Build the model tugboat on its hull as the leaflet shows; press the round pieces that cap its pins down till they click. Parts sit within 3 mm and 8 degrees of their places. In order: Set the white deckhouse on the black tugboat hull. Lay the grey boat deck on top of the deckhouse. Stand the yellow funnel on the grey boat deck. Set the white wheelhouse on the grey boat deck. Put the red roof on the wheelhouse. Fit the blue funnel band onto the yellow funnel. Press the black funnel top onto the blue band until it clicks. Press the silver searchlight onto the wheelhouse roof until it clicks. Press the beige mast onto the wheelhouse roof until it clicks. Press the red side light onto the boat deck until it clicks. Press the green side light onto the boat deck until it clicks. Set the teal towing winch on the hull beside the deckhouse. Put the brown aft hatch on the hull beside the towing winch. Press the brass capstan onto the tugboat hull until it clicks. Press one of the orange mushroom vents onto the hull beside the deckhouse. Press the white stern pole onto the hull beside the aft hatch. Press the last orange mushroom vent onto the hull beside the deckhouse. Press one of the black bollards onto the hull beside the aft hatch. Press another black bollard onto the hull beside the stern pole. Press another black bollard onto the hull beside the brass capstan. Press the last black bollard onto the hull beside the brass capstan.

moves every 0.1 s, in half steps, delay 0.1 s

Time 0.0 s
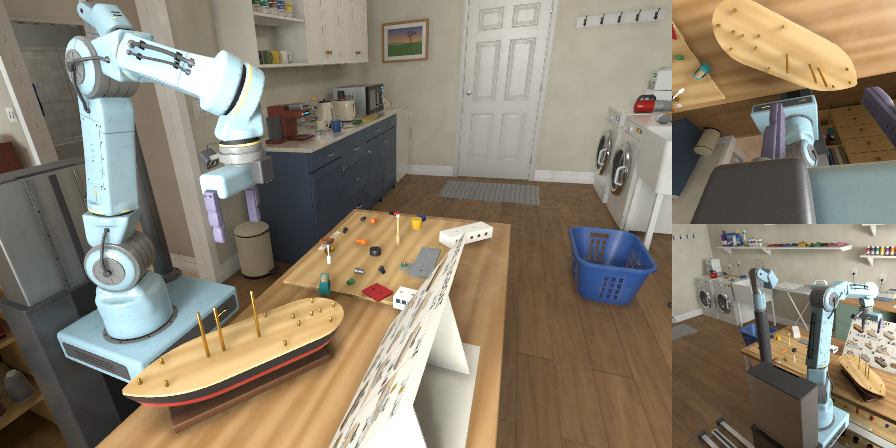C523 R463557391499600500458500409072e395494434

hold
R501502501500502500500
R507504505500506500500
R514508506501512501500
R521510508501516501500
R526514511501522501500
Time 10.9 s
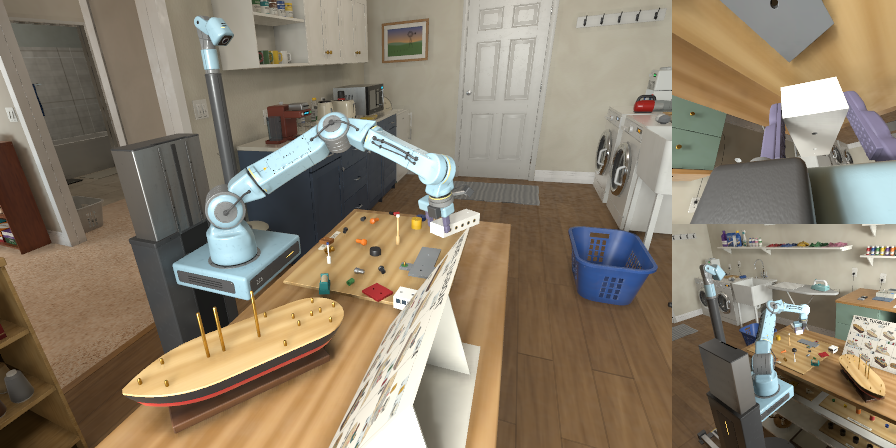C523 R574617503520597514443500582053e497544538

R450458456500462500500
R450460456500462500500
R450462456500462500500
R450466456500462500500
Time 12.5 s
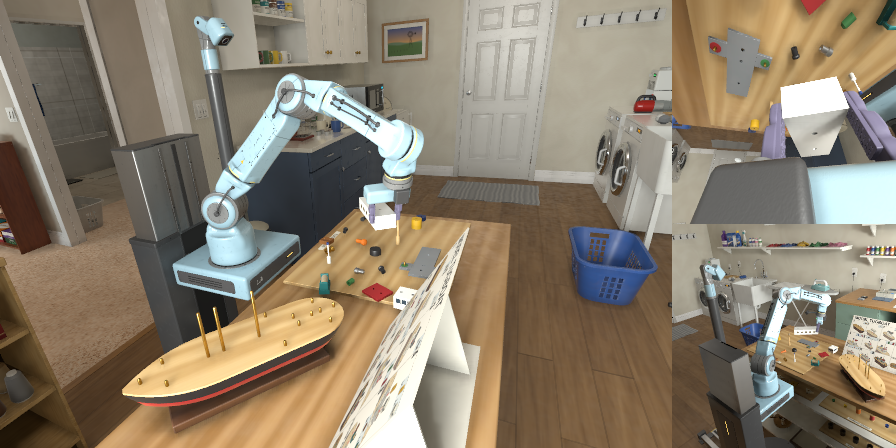C523 R530590466495597523402500479053e474516506

R450480456501464501500
R450480456500462500500
R450480456500462500500
R449482454499462501500e483490483
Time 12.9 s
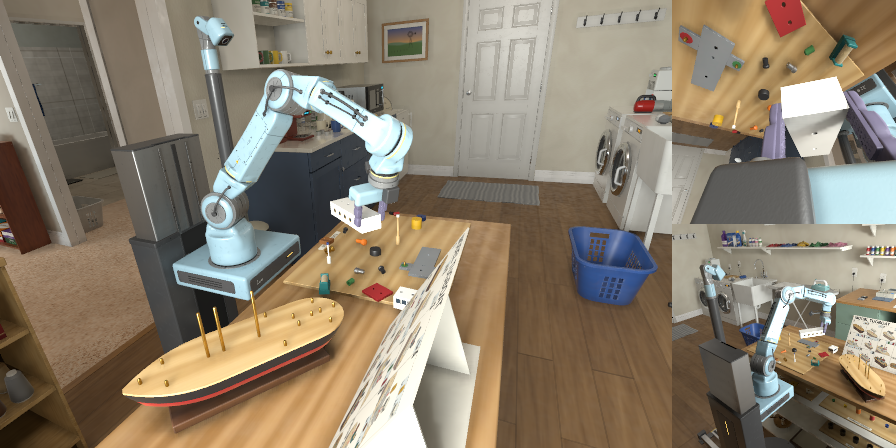C523 R519586457489597521412500452053e469513501

R449484454499462501500
R450486456501462501500
R449486454501462501500
R452486455499462501500
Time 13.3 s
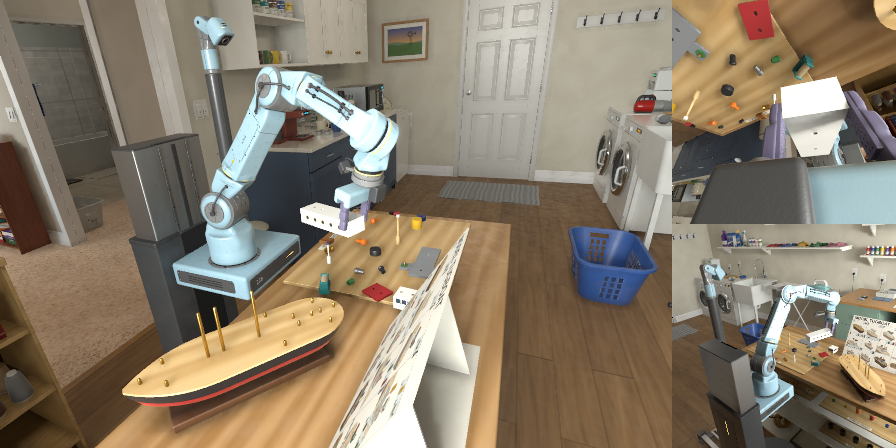C523 R508583447483597517430500429053e464510497

R450486456499462501500
R450488456500462500500
R452490455500462500500
R452490455499462501500
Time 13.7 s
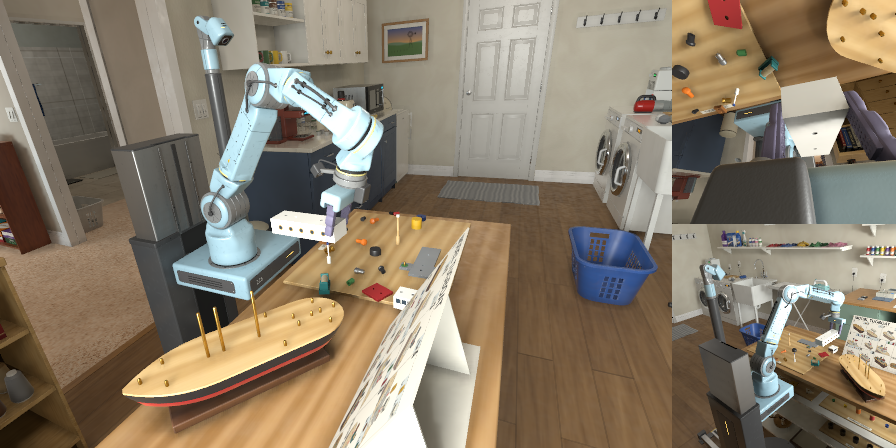C523 R497580437479597511454500411053e458508493

R452490455500462503500
R450492456500462503500
R450492456499464501500
R450494453499462501500
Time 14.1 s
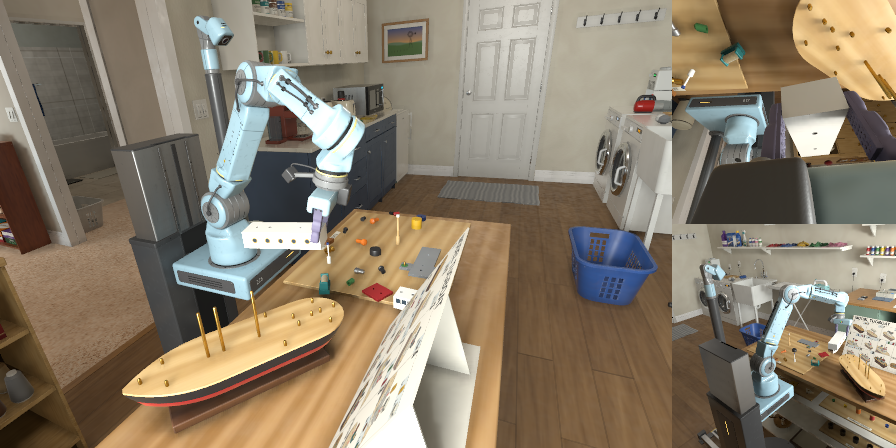C523 R486579427476597505481500402053e453507490

R450496453500462500500
R452498455499462501500
R453500456499462501500
R453502456499464501500
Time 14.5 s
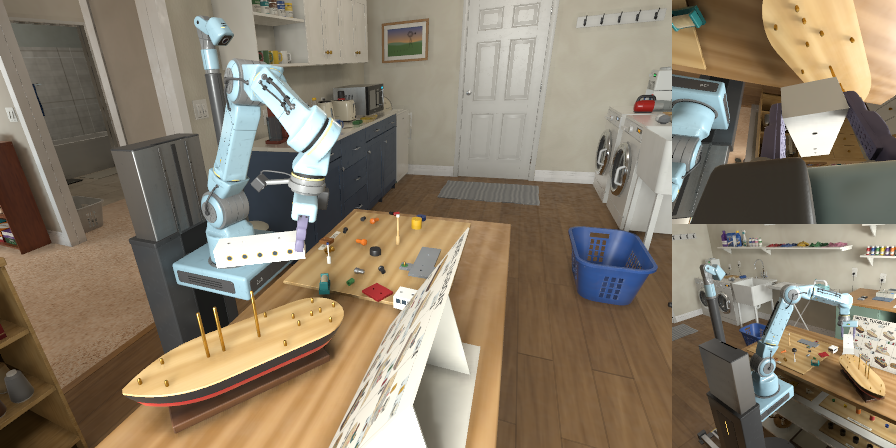C523 R475578417476597498510500401053e448505486

R452504455499464501500
R456506459499466501500
R462510464499470501500
R470516473500476500500
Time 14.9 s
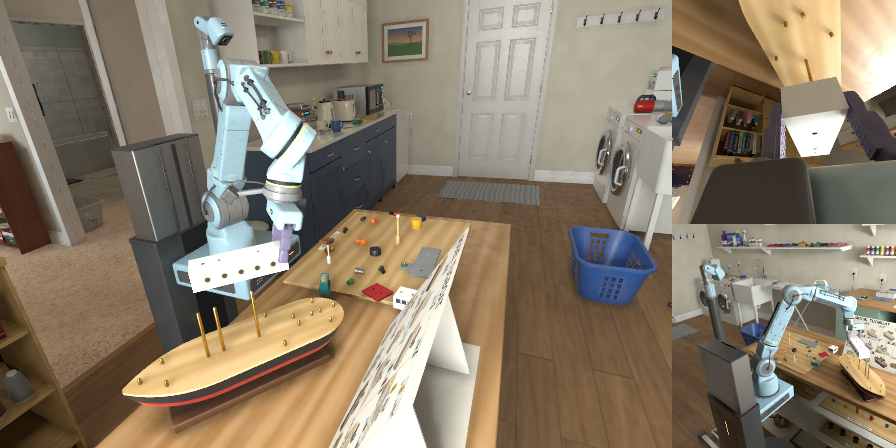C523 R464579407478597491540500408053e442505482

R476518479500482500500
R485518486499490501500
R496516496
hold
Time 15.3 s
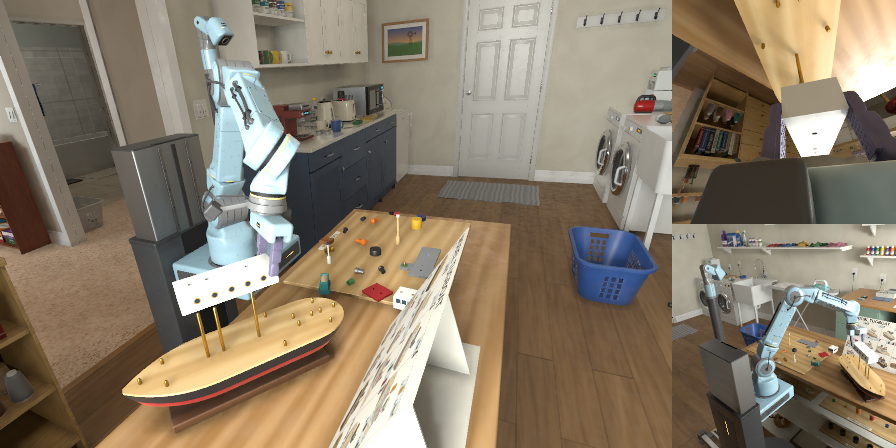C523 R460583403479597489550500413053e441505480

R500502500
hold
R500498500499500501500
hold
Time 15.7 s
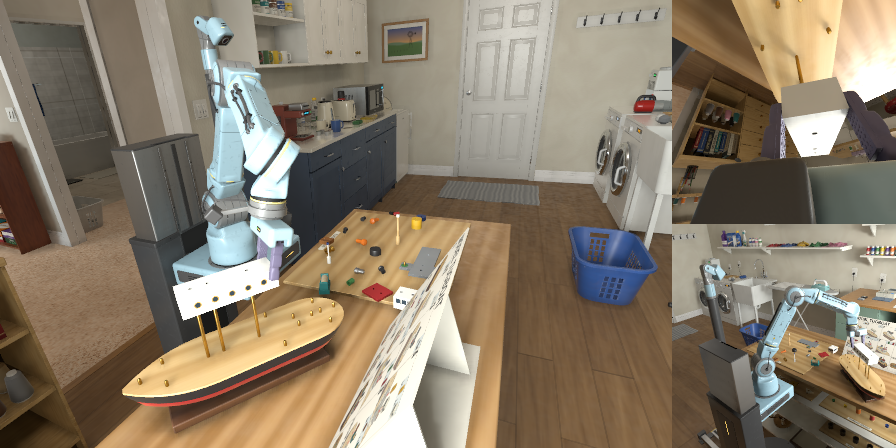C523 R460584403479597488550500413053e442505480

R501500501
R501504504
R501506507500498503500
R500506506
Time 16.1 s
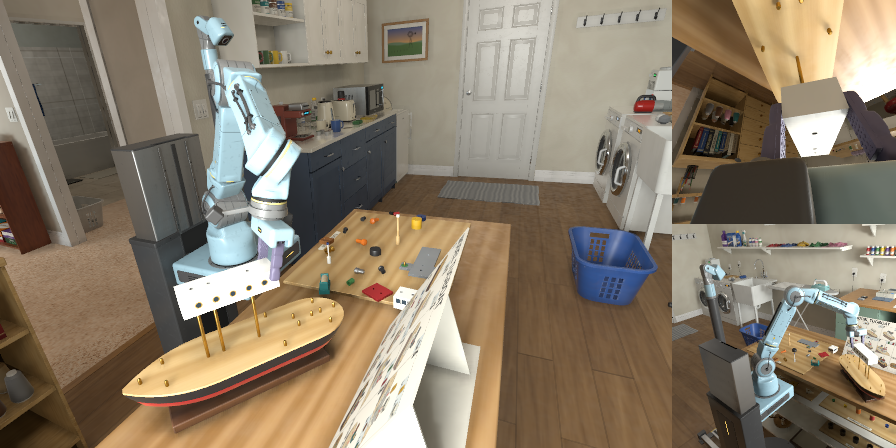C523 R460585404479597488550500413053e442505480

R500506503
R500508500
R500508500
R500510500
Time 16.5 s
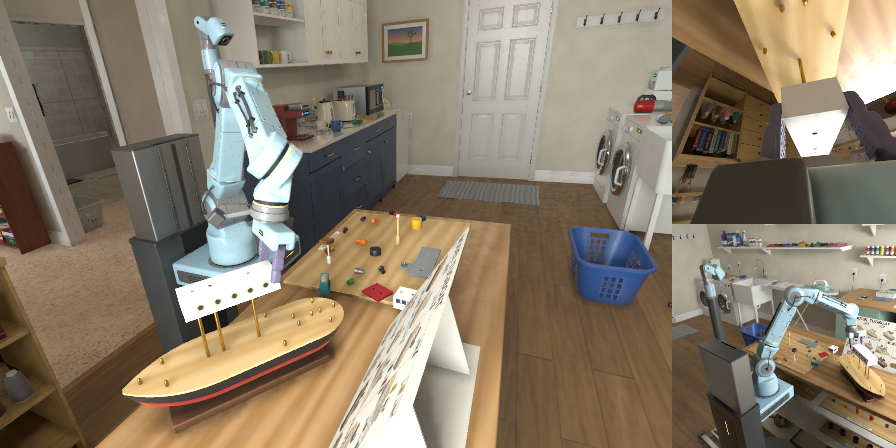C523 R460587404478597488551501414053e442505480

R500512500
R501514499
R500512500
R501508501
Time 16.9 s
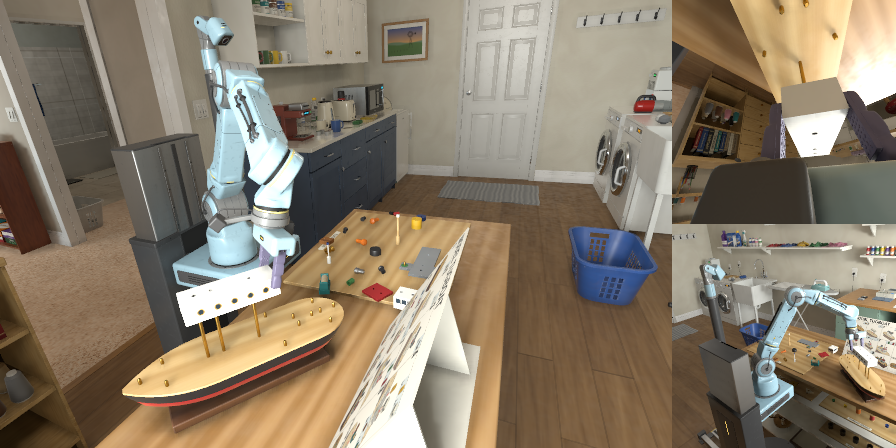C523 R460589404478597488550501414053e443506479

hold
hold
R501506499500500500500
R501514499
R501524499
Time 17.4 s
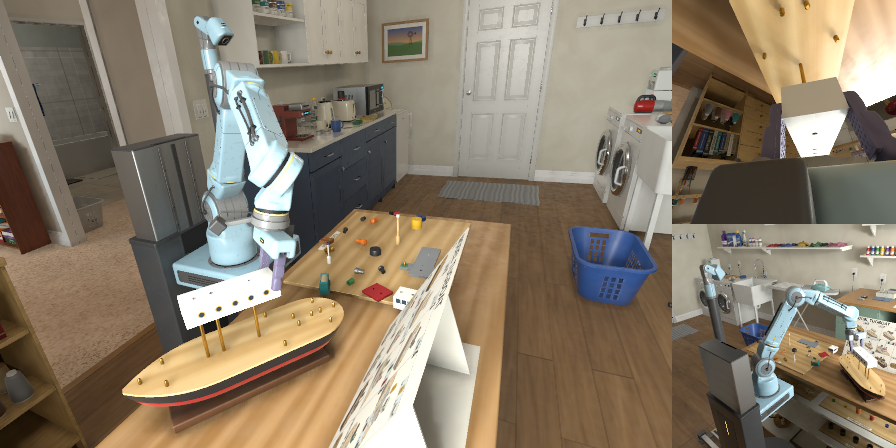C523 R460591404478597488550501414053e443506479

R501532499
R501544499
R501552499
R501554499e519518483
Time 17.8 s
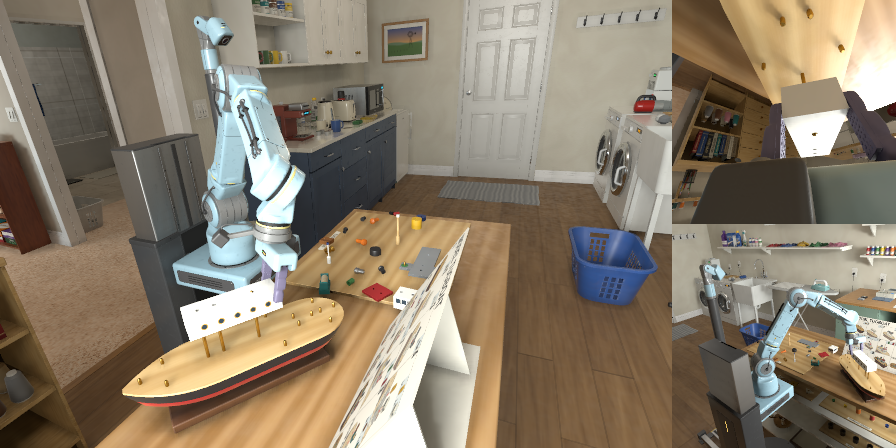C523 R460598404478597488550501413053e445508476

R500552500e518518484
R501542499e514514485
R501532499e511512488
R501522499e508508491
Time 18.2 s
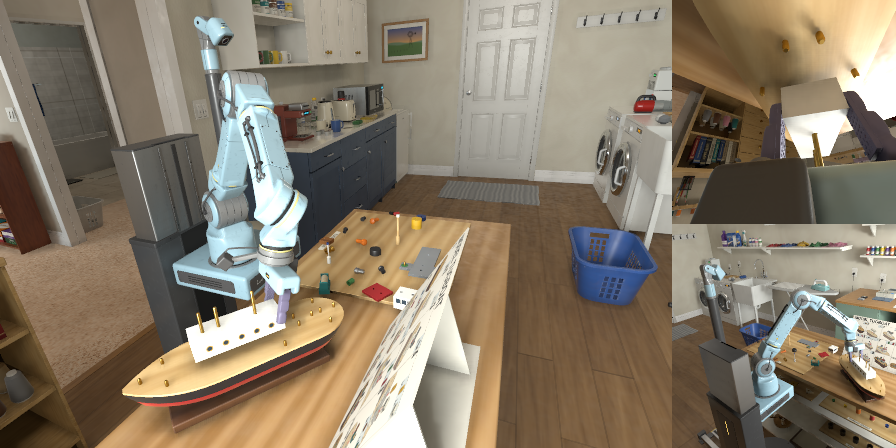C523 R460609404478597488550501414053e448512473

R500514500e505506493
Re503502497
R501502499
R501500499500500500500
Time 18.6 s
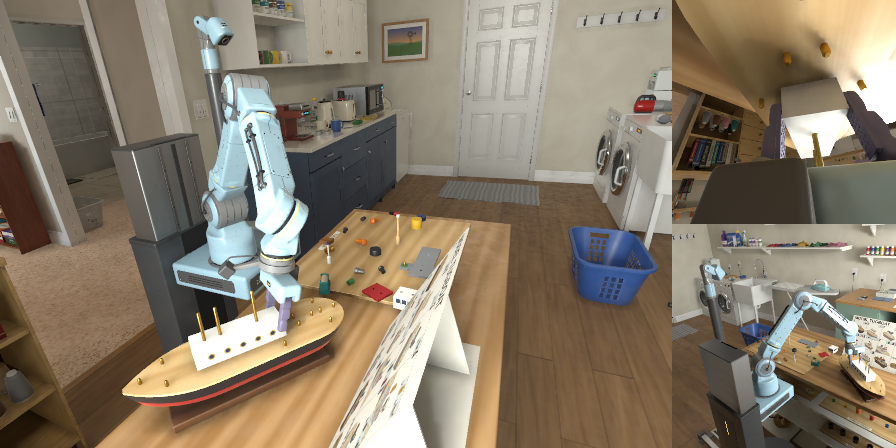C523 R460612404478597488550501414053e449513471

hold
R500502500500500500510
hold
hold
hold
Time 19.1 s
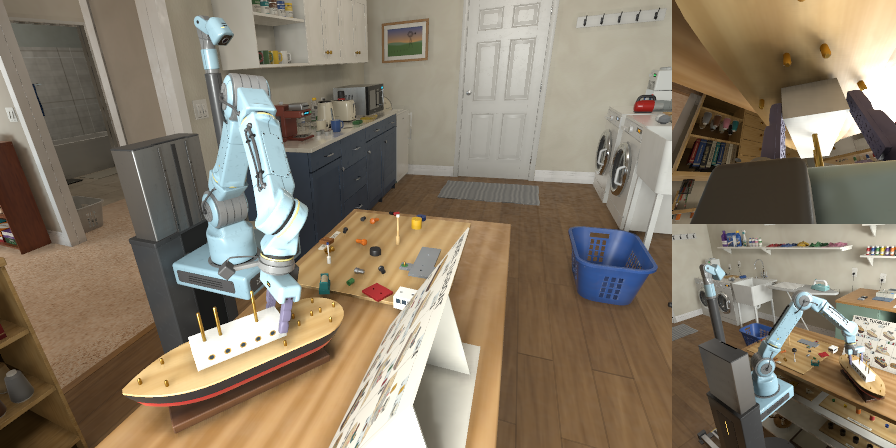C523 R460612404478597489550501413063e449513471

R500498500
R500490500
R500480503
R502466506
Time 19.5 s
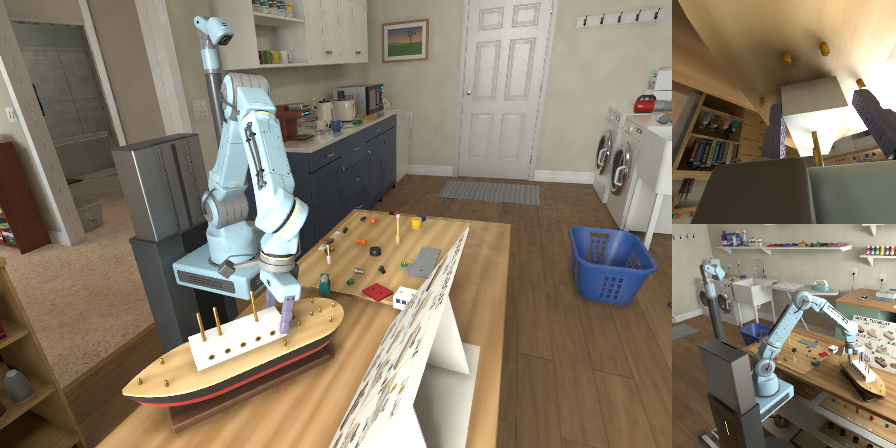C523 R460611404478597489550501413063e449513472

R509456510501498499500
R528458526501494499500
R547464544502490496500
R563474562502488496500
